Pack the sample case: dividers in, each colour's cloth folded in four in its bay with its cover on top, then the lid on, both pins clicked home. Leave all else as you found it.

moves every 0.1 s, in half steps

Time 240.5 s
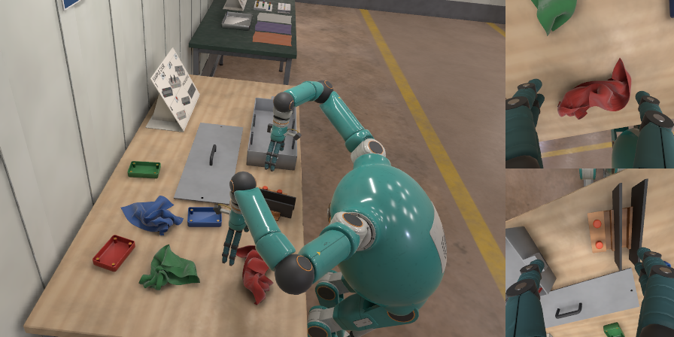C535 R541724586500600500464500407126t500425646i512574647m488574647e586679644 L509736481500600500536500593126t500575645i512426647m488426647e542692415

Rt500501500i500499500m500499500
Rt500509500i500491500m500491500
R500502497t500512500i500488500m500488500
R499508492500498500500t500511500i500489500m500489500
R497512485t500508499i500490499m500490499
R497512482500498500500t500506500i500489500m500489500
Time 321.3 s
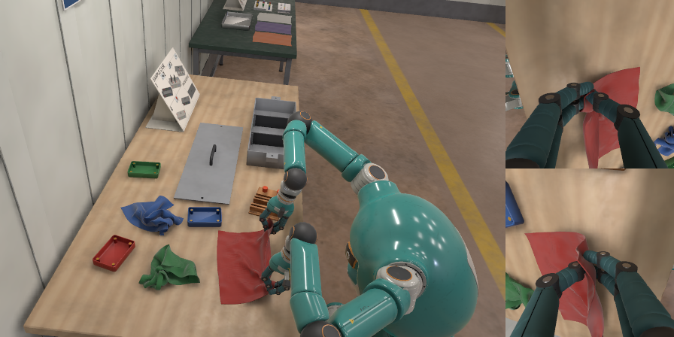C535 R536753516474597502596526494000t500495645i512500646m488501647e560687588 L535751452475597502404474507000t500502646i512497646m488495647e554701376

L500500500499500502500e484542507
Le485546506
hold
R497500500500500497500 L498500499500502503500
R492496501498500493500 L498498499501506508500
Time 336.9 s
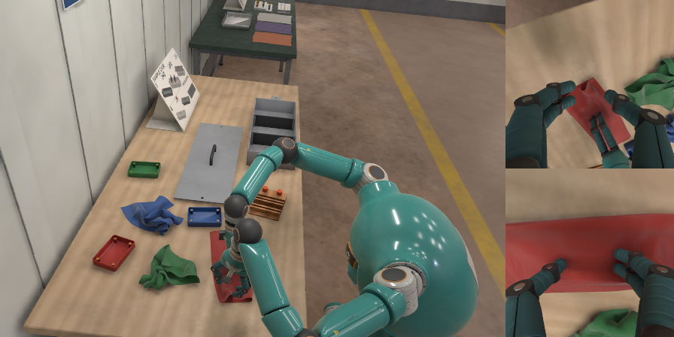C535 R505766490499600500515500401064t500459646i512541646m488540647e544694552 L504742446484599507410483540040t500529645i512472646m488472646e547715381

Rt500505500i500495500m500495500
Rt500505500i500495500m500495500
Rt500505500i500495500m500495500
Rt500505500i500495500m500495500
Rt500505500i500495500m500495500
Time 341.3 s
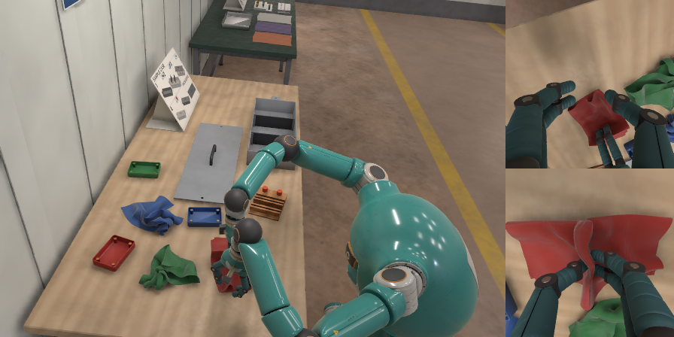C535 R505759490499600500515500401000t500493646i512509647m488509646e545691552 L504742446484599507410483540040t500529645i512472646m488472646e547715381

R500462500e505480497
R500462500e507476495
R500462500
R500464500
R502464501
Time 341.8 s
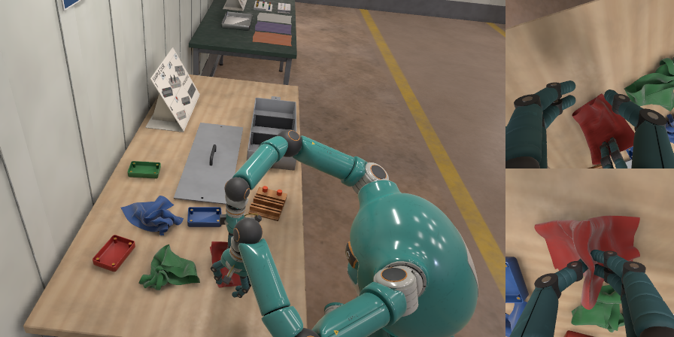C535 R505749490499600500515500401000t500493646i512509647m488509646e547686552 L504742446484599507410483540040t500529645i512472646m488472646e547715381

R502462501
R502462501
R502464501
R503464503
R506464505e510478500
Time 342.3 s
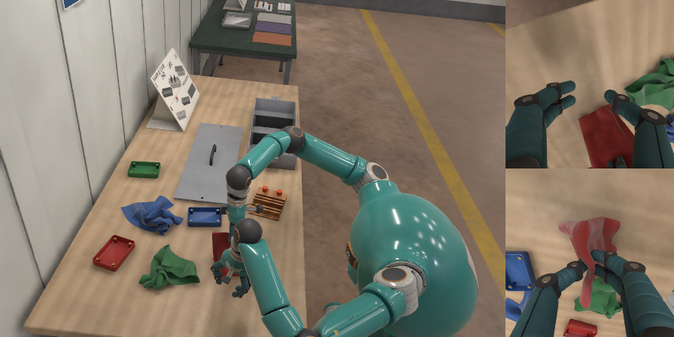C535 R505738491499600500514500401000t500493646i512509647m488509646e548682552 L504742446484599507410483540040t500529645i512472646m488472646e547715381

R508464509e510478503
R507466513e510482510
R509470518e509484515
R511472522
R512474523
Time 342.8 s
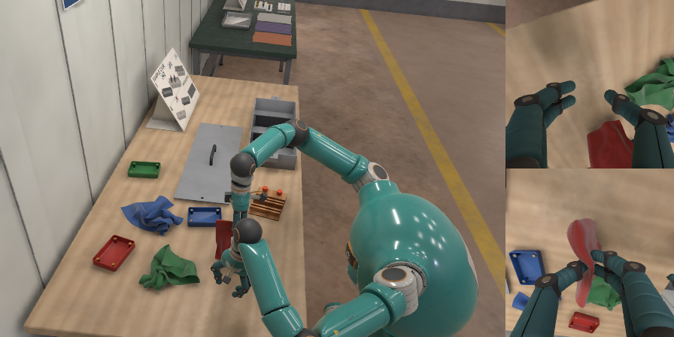C535 R508729495499600500515500401000t500493646i512509647m488509646e551677555 L504742446484599507410483540040t500529645i512472646m488472646e547715381

R511476522
R510482519
R507486513
R504492508
hold
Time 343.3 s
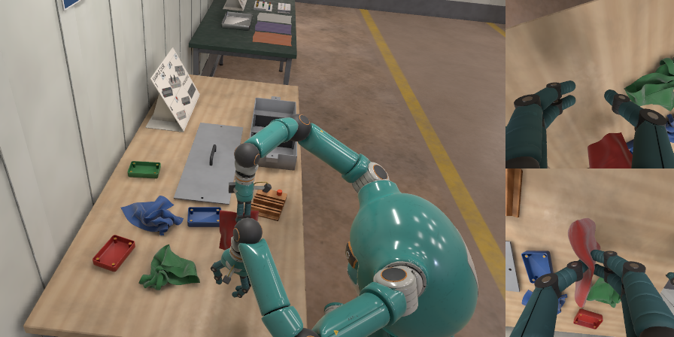C535 R510725499499600500514500401000t500493646i512509647m488509646e553675560 L504742446484599507410483540040t500529645i512472646m488472646e547715381

hold
hold
hold
hold
hold
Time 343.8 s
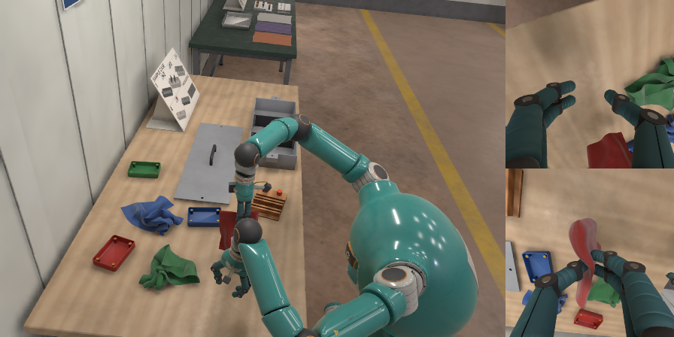C535 R510725499499600500514500401000t500493646i512509647m488509646e553675560 L504742446484599507410483540040t500529645i512472646m488472646e547715381

hold
hold
hold
hold
hold
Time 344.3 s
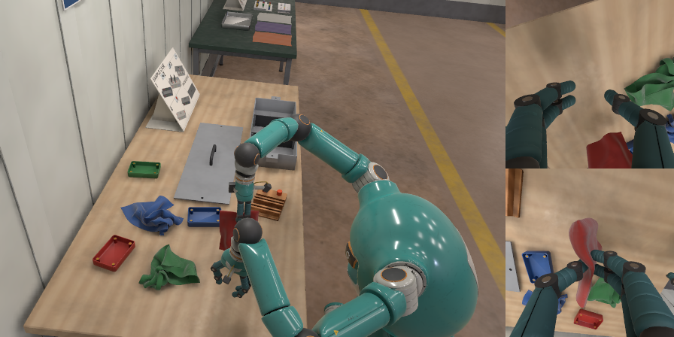C535 R510725499499600500514500401000t500493646i512509647m488509646e553675560 L504742446484599507410483540040t500529645i512472646m488472646e547715381

hold
hold
hold
hold
R500498503498504499500 L497500500t500506500i500493500m500493500
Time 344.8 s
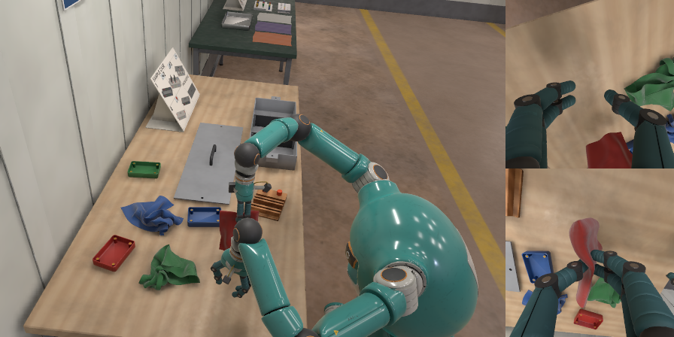C535 R510725499499600500514500401000t500493646i512509647m488509646e553675560 L504742446484599507410483540040t500529645i512472646m488472646e547715381

R499496504497508500500 L494498501498500499500t500515500i500485500m500485500e500490500
R495492509495516503500 L492496504498498496500t500522500i500477500m500478500e497478507
R493490512492524504500 L488496506t500525500i500474500m500474500e494482511
R493490515490526502500 L485496506500498497500t500523500i500476500m500476500e493484512
R494492513490526502500 L486498504499496494500i500484500m500483500e493486512
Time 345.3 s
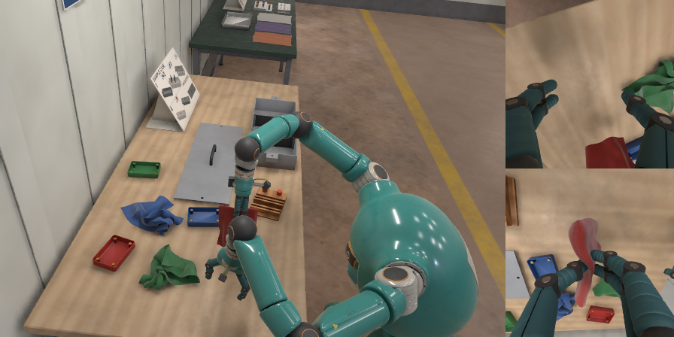C535 R509723502497600495498495400000t500493646i512509647m488509646e554674564 L501742446487599506409486539098t500558646i512443647m488443647e546711383

R494486513491526505500 L486492504498496496500t500509500e492482516
R494488513492526504500 L486494504498498496500e491486514
R493490515490528502500e514496521 L485496506498498496500e493486515
R493492515490528502500 L486498504498498496500e492486516
R493484512491526505500 L485492506500498497500e496484512
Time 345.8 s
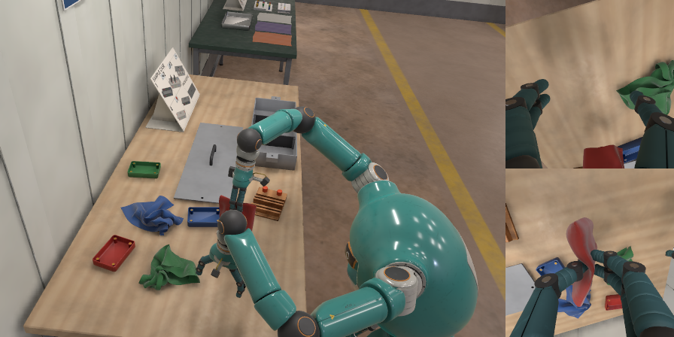C535 R506719505491599487473485405000t500493646i512509647m488509646e558672570 L497740448491600504408490537115t500567646i512435647m488434647e544707387

R494494513492526504500 L486498504498496496500e494488513
R494490513490526502500 L486496504498496496500e492482516
R494486513489526504500 L486494504498498496500e493484518
R494490513492526504500 L486496504498498496500e493490518
R494490513492526504500 L485494506498498496500e493488518
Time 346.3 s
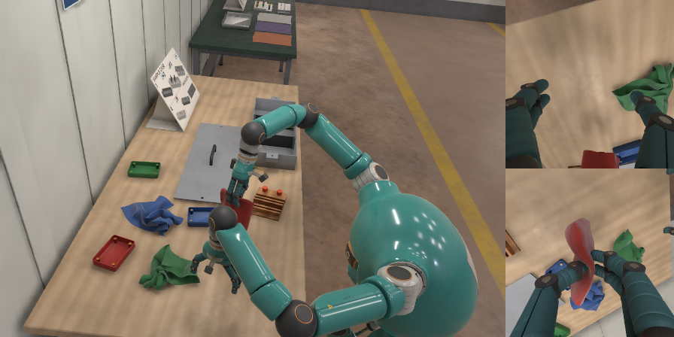C535 R505717509484597482451476416000t500493646i512509647m488509646e561671576 L493739449495600502406495535116t500567646i512435647m488434647e542703392

R493490512490528502500 L486496504498498496500e495484519
R494490513490528502500 L486496504498496496500e496482517
R494492513492526504500 L486498504498496496500e496484517
R494488513492524504500 L486494504498498496500e495488519
R495490509492518504500 L491494505
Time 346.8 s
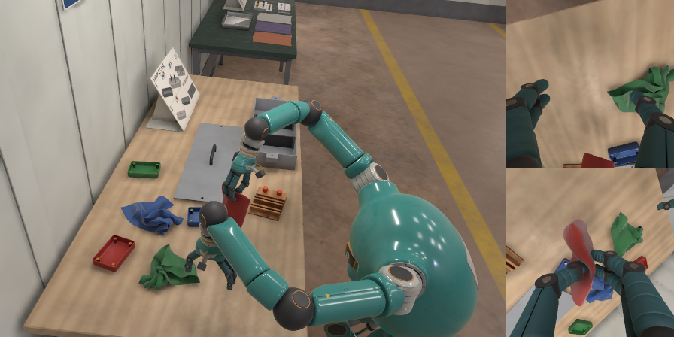C535 R503714512476595478432468434000t500493646i512509647m488509646e565670581 L490737450499600500405499532116t500567646i512435647m488434647e541699397

R498496506496512502500 L495500503
L497500500500498500500
hold
R500500500500500500500
L500500500
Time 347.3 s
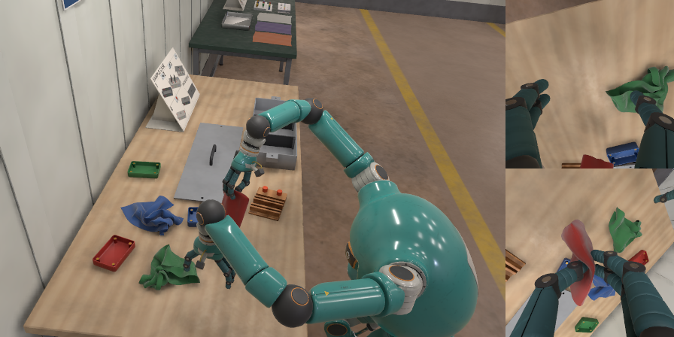C535 R502713513474594478429466438000t500493646i512509647m488509646e566670582 L489737450500600500405500531116t500567646i512435647m488434647e540699398

hold
hold
L501500496 B500499499
L503500493 B501499498
R500500500 L506500489 B502499496
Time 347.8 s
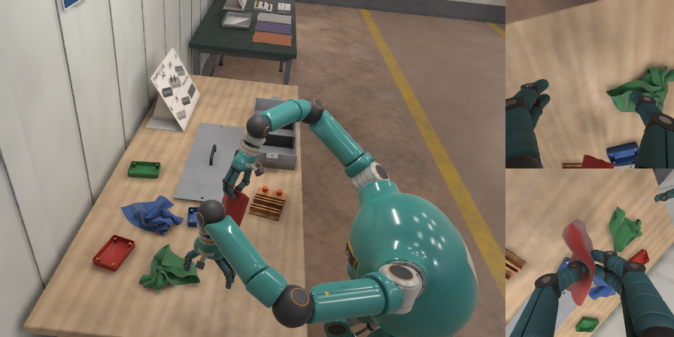C535 R502713514474594478429466438000t500493646i512509647m488509646e566670582 L489737450500600500405500532116t500567646i512435647m488434647e540699398

L508502484500498500500 B503499494
L510502478500496500500 B504498492
L513500474498496499500 B505497491
L516498471498496499500 B505497489
L518498468500494500500 B506497488
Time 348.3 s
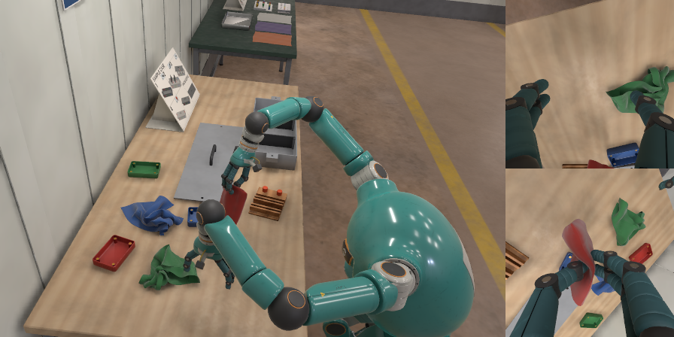C535 R501713520473594479427466441000t500493646i512509647m488509646e567670586 L489737450500600500405500532116t500567646i512435647m488434647e538699396

L520500462501494498500 B507496486
L521500458501494498500 B507496485
L525500456500494500500 B508496483
L526500452500492500500 B509495482
L527500447500492500500 B509495481
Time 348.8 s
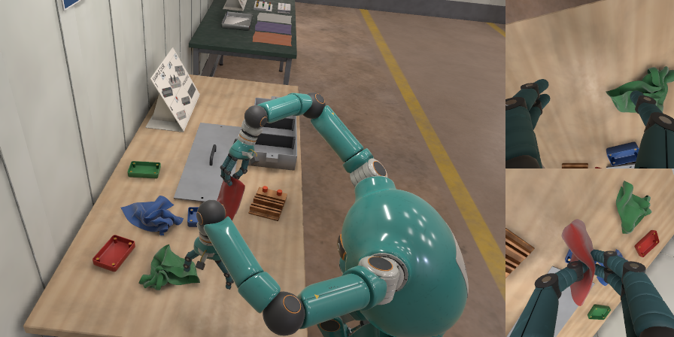C535 R499713532472594481423466446000t500493646i512509647m488509646e569670593 L489737450500600501405500531116t500567646i512435647m488434647e535699393

L530500447498492499500 B509494480
L533500444498492499500 B510494479
L532500441500492500500 B511494478
L532500438500492500500 B511494478
L533500437498490499500 B511494477
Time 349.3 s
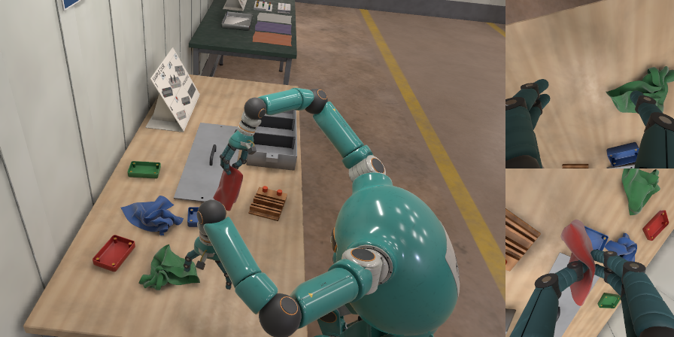C535 R498713547471594483419466452000t500493646i512509647m488509646e573670603 L489737450500600500405500532116t500567646i512435647m488434647e533698391

L535500438500490497500 B511494477
L535500438501490498500 B511493476
L535500435500490500500 B511493476
L536498437500490500500 B512493476
L536500437500492500500 B512494476
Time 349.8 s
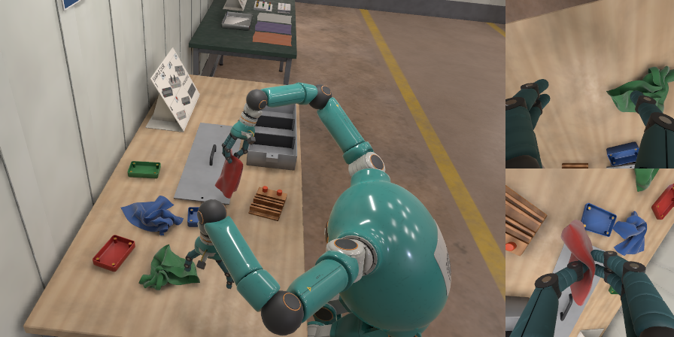C535 R499713565469594486415466460000t500493646i512509647m488509646e578670613 L489737450500600501405499531116t500567646i512435647m488434647e534696391

L533500437498492499500 B511494476
L533500437498490499500 B511494477
L535500438500490500500 B511494478
L534500440500492500500 B511494478
L531500443498492499500 B510494478
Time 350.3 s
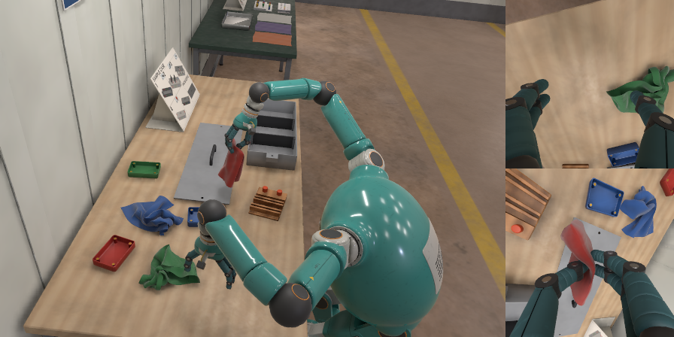C535 R501713581468594488412466467000t500493646i512509647m488509646e584670622 L489737450500600500405500532116t500567646i512435647m488434647e538691393

L531500446498492499500e558494473 B510494479
L529500449500492500500 B509494480
L526498449500492500500 B509495481
L525500453498492499500 B509495483
L523500456500494500500 B508496484
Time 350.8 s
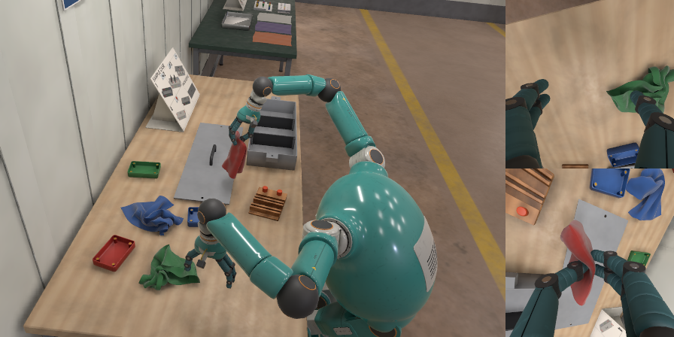C535 R503713594467594491410466474000t500493646i512509647m488509646e590670629 L489737451500600500405500531116t500567646i512435647m488434647e542689398

L522500461500494500500 B507496485
L522500464 B506496487
L518500468500496500500 B506497488
L514500473500496500500 B505498490
L510500478500496497500 B504498491
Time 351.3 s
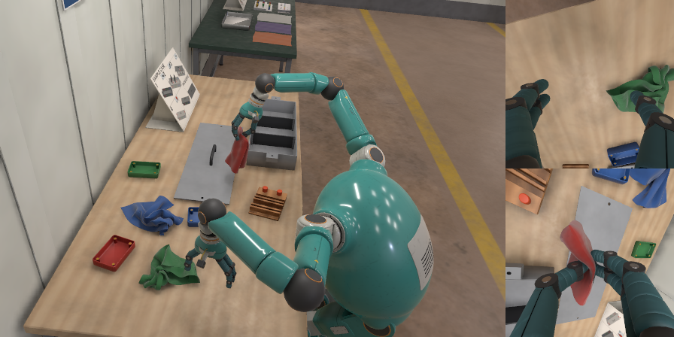C535 R505713603467594492409466478000t500493646i512509647m488509646e593670634 L489737451500600500405500532116t500567646i512435647m488434647e546689401

L510500482 B503498493
L509500486500498500500 B503498495
L505500491e509508495 B502499497
L502500494
hold
